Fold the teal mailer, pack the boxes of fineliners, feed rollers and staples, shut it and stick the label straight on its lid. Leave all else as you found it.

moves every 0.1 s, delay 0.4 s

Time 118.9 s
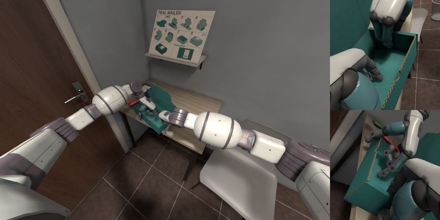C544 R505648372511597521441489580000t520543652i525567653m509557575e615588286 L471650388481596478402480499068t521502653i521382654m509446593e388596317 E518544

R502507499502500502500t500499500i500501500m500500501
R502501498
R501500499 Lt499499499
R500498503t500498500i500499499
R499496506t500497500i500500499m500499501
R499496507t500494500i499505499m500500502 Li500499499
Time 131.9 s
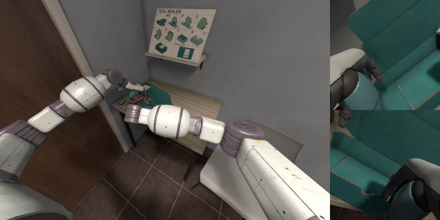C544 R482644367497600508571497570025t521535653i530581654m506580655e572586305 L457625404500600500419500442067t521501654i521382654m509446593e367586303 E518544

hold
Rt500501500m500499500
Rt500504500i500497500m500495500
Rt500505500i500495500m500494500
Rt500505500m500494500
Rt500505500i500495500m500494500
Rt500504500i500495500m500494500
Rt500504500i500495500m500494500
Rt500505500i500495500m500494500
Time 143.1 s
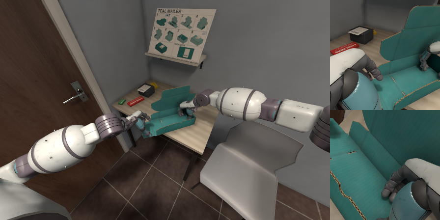C544 R539650390504600495432506573046t522525653i530592654m506592655e623555291 L480626349557582507514499401067t521501654i521382654m509446593e353602262 E518544

Ri500501501
Rm499501500
R500503500
R500506500m500501500
R500509500i501502500
R501511499
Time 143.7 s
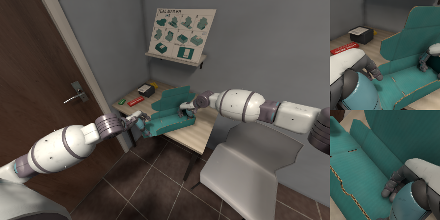C544 R539651390503600496432505573046t522525653i530591654m506591655e623556291 L480626349557582507514499401067t521501654i521382654m509446593e353602262 E518544

R501514499
R501517499
R501519498i500504501
R501521498i500505502
R501522498i500506502
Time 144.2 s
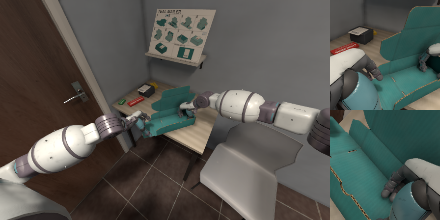C544 R539652391502600497432504573046t522524653i530590654m506592654e623557292 L480626349557582507514500401067t521501654i521382654m509446593e353602262 E518544

Ri500507502
R502523498i500508502m500504501
Ri500509503
Rm500505502
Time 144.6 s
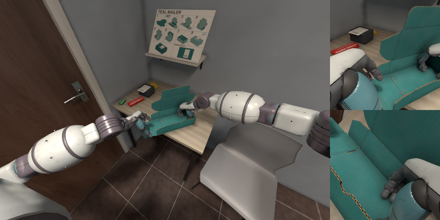C544 R539652392501600499432502573044t522524653i530588653m506590654e623559292 L480626349557582508514500401067t521501654i521382654m509446593e353602263 E518544

Ri500510503
R502525498i500511503m499505502
Ri500512502
Ri500514502m499505501
R502525498497500496500m499506501
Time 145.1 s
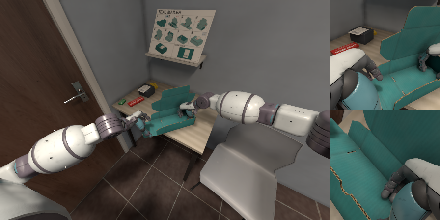C544 R539652392500600499432501573044t522524653i530588654m506590654e623559292 L480626349557582508514500401067t521501654i521382654m509446593e353602263 E518544

R502526498498500497500i501515502
Ri501516502
R502525498t500499501i501516502
Rt499498501i501517502m500504502
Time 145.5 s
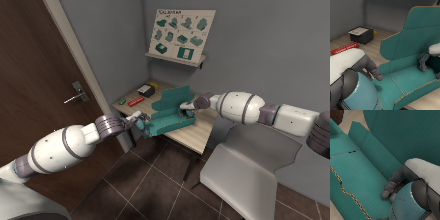C544 R539652392500600499432500573044t522525653i529588654m506591654e623560292 L480626349557582508514500401067t521501654i521382654m509446593e353602263 E518544

hold
Ri501517502m500503502
Rt499497501i501518502
Rm500502501
Rt499496500i501519501
Rm500501501
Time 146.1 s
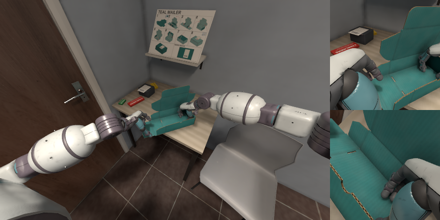C544 R539652392500600500432500573045t522526653i530589654m505593655e624559291 L480626349557582508514500401067t521501654i521382654m509446593e353602263 E518544

Rt498495500i501520501
R501526499498500498500t498495501
Rt498495501i500521501m500501501
R501526498498500498500t498495501i500520501
Rm501500501
Rt498494501
hold
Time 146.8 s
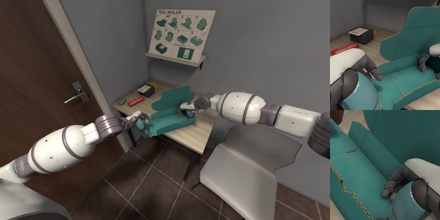C544 R539652392499600500432499573047t522525653i530592655m506593655e624560291 L480626349557582508514500401067t521501654i521382654m509446593e353602263 E518544

Ri500517501
Rt498494501i500516501
Ri500515501
R502526498t498493500i500514500
Ri500513500
Ri500512500
Ri500511500
Rt500503500i500499500m500498499
Rt501511499i500493499m500496499
Rt501519497i500487498m500494498
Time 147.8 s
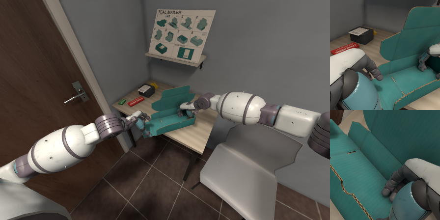C544 R539652392499600500432499573049t521524653i530595655m506592655e624560291 L480626349557582508514500401067t521501654i521382654m509446593e353602263 E518544

Rt502522496i500485498m500494499
Rt502520496i500486498m500497499
Rt501508498i500488499m499500500
R505525495t499494502i500493501m500504501
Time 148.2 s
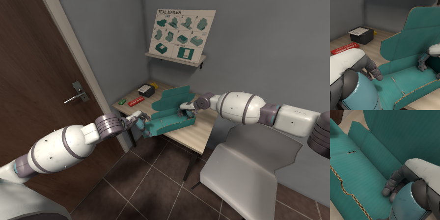C544 R539652392500600500432500573048t521524653i530595654m506589654e624559291 L480626349557582508514500401067t521501654i521382654m509446593e353602263 E518544

R505526495t499490503i500495501m500505501
Rt499489503i500496501
R505528495t499487503i500497501m500504501
Rt499486503i500498501
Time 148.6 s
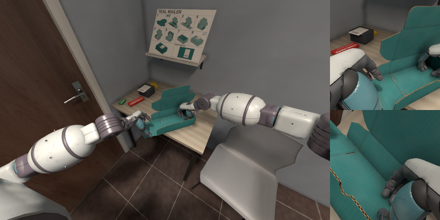C544 R538653392497600502432497573024t523543649i530591653m506584653e624560290 L480626349557582508514500401067t521501654i521382654m509446593e353602263 E518544

Rt499485503i500499501m500504501
hold
Rt499486503
Rt499486503i500500501m499504501
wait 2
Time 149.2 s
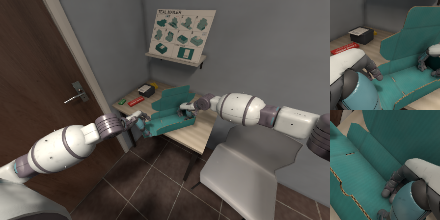C544 R538653393497600502432497573029t523540650i529591653m506587653e624561290 L480626349557582508514500401067t521501654i521382654m509446593e353602263 E518544

Rt499487503m500504501
hold
hold
hold
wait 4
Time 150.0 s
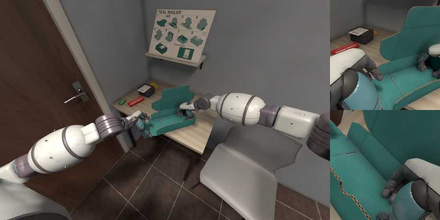C544 R538652393498600501432498573035t521535651i529592654m506589654e624560291 L480626349557582508514500401067t521501654i521382654m509446593e353602263 E518544

hold
hold
R504528496
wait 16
L499507509503499501500t500501500i500502500
L497511514507499501500t500497500i500505500
L496513516508498501500i500505500
L495513516509498502500i500505500
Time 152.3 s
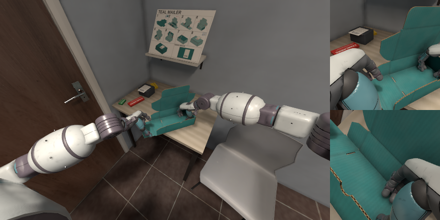C544 R538652393498600501432498573037t521533651i529592654m506589654e624560291 L480626349557582508514500401067t521501654i521382654m509446593e353602263 E518544

L496512517509498502500t500497499i500506500
L496513517508498502500t500497500i500506500
L496513517508498501500t500496500i500505500
L496513517509498501500t500495500i500506500
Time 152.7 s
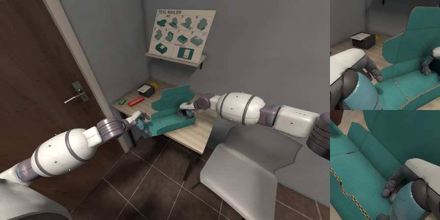C544 R538652393498600501432498573037t521533651i529592654m506589654e624560291 L478629354555582516516509402062t521499654i521387654m509446593e354605260 E518544

L496514517509498502500i500506500
L497513516509498502500t500496500i500505500
L496513517509498502500t500496500i500505500
L496513517509498501500t500495500i500505500e511515487
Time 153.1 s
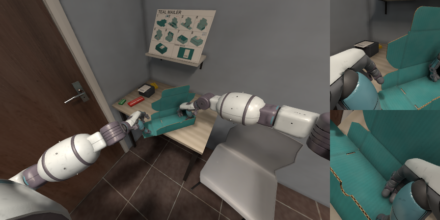C544 R538652393498600501432498573037t521533651i529592654m506589654e624560291 L476633360553580527518521404055t521495653i521394654m509446593e357610256 E518544

L496514517508498501500i500505500e512515487
L496514516508498501500t500495500i500505500
L496514516509498502500t500495500i500505500
L496514517509498502500t500495500i500505500
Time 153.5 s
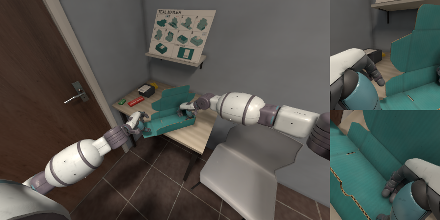C544 R538652393498600501432498573037t521533651i529592654m506589654e624560291 L474637366550577539519534408046t521490653i521401654m509446593e362617250 E518544

L496513518509498501500t500496500i500505500
L496513519508498501500t500496500i500505500
L496512520506499501500t500496500i500505500
L497509521504499501500t500495500i500505500
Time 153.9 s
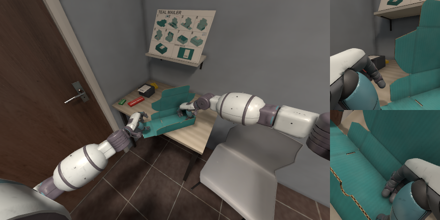C544 R538653393498600501432498573037t521533651i529592654m506589654e624560291 L472641372547573550520546414037t521484653i521407655m509446593e367624245 E518544

L497506522t500495500i500505500e507505510
L498505522t501495500i501505500e503501514
L498504522500500500500t500495500i500505500e501499516
L499504522t500495500i500505500e502499515
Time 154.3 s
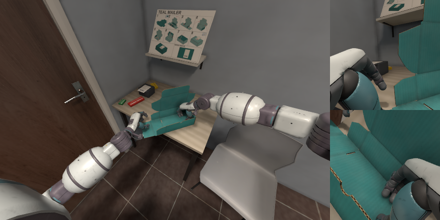C544 R538652393498600501432498573037t521533651i529592654m506589654e624560291 L470645379546568558521555419030t521479653i522412655m509446593e375631241 E518544

L503504519t500495500i501505500
L508503516t500495500i501505500
L513504512t500495500i501505500
L514503509t500495500i500505500
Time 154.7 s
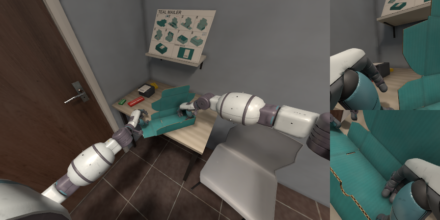C544 R538652393498600501432498573037t521533651i529592654m506589654e624560291 L469645387545567559521556420021t521473653i523418655m509446593e377632245 E518544

L509502506t500495500i500505500
L504502504t501495500i500505500
Lt502495500i501505500
Lt501495500i500505500
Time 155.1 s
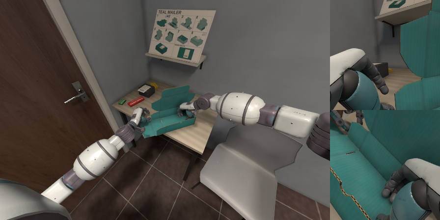C544 R538652393498600501432498573037t521533651i529592654m506589654e624560291 L472646392545567559521556420012t521468653i524424655m509446593e380633251 E518544

Lt501495500i501505500
Lt501495500i501505500
L501504504t501495500
L501506505t500495500i500502500
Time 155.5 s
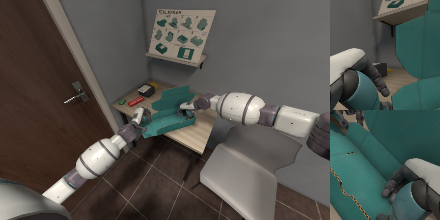C544 R538652393498600501432498573037t521533651i529592654m506589654e624560291 L474646393545567559521556420003t520462653i524430655m509446593e382634252 E518544

L501506505t500495500
L501505504t500495500
Lt500495500
Lt500497499i500502499m500500499
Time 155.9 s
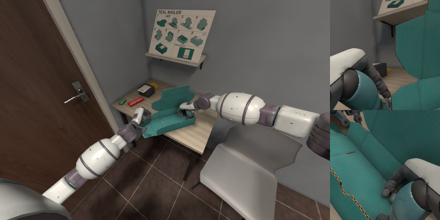C544 R538652393498600501432498573037t521533651i529592654m506589654e624560291 L474646393545567559521556420000t521456653i525435655m509446593e382634252 E518544

Lm500500498
Li500499500
Li500499500
Lt501495499i500499500
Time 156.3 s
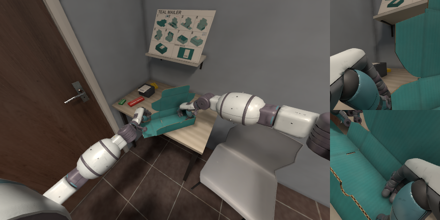C544 R538652393498600501432498573037t521533651i529592654m506589654e624560291 L474646393545567559521556420000t521452654i525436655m509446593e382634252 E518544

L503503504
L509503506
L514503508t500496499i500498501
L516503508t500497499
L514503503e508504505
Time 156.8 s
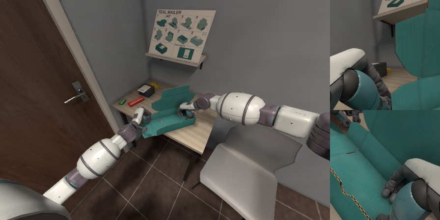C544 R538652393498600501432498573037t521533651i529592654m506589654e624560291 L474646393545567559521556420000t521454654i526438654m509446591e382634252 E518544

L507503492t501496499i500501500e501502494
L504504483t501496499i500502499m500500498e498503484
L506504479t501496499m500500497e501505481
L511503480m500500496e504506483
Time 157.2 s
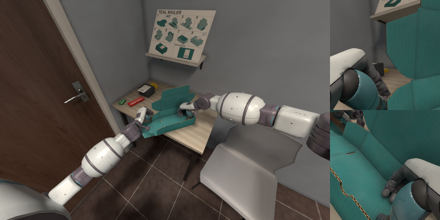C544 R538652393498600501432498573037t521533651i529592654m506589654e624560291 L479646395545567559521556420000t520453653i526436655m509446591e386636255 E518544

L515503483m500500497
L519503487m500500498
L522504491m500500498
L525504495
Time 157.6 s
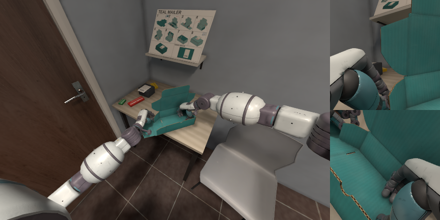C544 R538652393498600501432498573037t521533651i529592654m506589654e624560291 L481646387545567559521556420000t521451653i525435655m509446589e386637250 E518544

L526503501e518509505
L525503507t502489496i502512496
L524503512t503479492i504522491m500500499
L521504516t504470486i506531485m500499497
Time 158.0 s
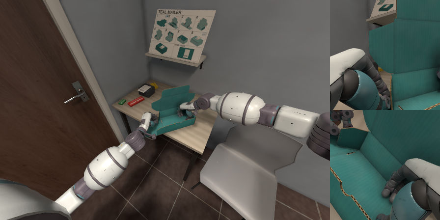C544 R538652393498600501432498573037t521533651i529592654m506589654e624560291 L489646381545567559522556420000t521451653i525435655m509446586e393642245 E518544

L518503520t505467485i507534483m500500496
L514502519m500500496
L507503513m500499497
L499503502t505470486i506530485m500499497
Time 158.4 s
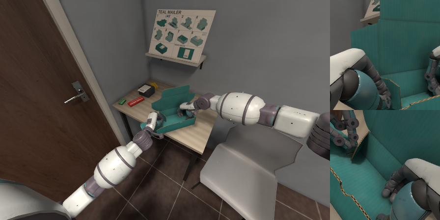C544 R538652393498600501432498573037t521533651i529592654m506589654e624560291 L498646383545567559522556420000t520450652i525436655m509446585e399644249 E518544

L489503493t504477490i505523489m500499497e486496491
L483503487t503484493i504515493m500499497e479494485
L480503485t502492496i502507497m500499497
L480504486t501500499i501500500m500499497
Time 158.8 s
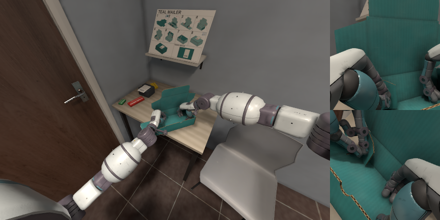C544 R538652392498600501432498573037t521533651i529592654m506589654e624560291 L502646388545567559521556420000t519450652i525438654m509445580e404645254 E518544

L479503487t500502499i497498500m500500501
L478502488m500501505
L478501489m500502507
L482502492t501495499i501504499m500502506e481491487
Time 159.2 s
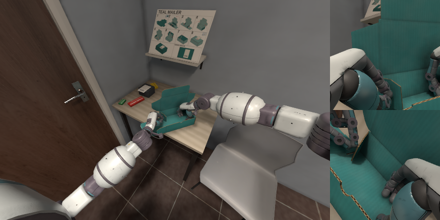C544 R538652393498600501432498573037t521533651i529592654m506589654e624560291 L495646382545567559522556420000t521450652i529437655m509443576e398644249 E518544

L491503497t502483494i503517493m500501504
Lt500507501i499497501m500500511
L501503503t499506502
Lt499506502i495494502
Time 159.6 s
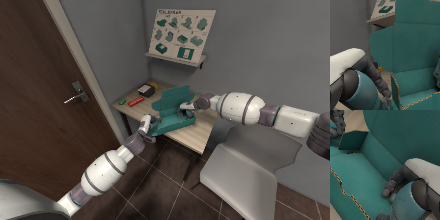C544 R538652393498600501432498573037t521533651i529592654m506589654e624560291 L486646376545567559522556420000t520452651i527435655m509445581e390641241 E518544

L499502500496502501500t500502501i498498501
L496499495490505502500t501499500
L494497491485508503500t501498500i500502499
L493497488482509504500
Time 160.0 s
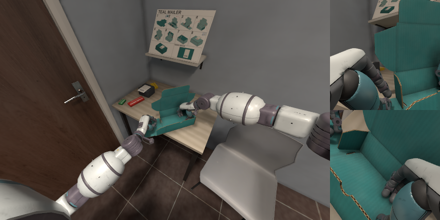C544 R538652393498600501432498573037t521533651i529592654m506589654e624560291 L485646375545567559521556420000t520455652i527433655m509446592e387639239 E518544

L494497487482510504500t500498500i499501499
L494497487482510504500t500498500i499501500
L494498488481510504500e462443541
L494497488481510504500t500498501
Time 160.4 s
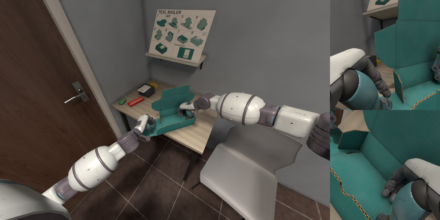C544 R538652393499600501432498573037t521533651i529592654m506589654e624560291 L483645370547577543512542410000t521454653i526434655m509445593e371626251 E518544

L494497487481510504500t500498501
L496498484482510504500t501496500
L501499479485508503500t501492497i501509497m500500499
L509502472491505502500t502481493i503521492m500500496
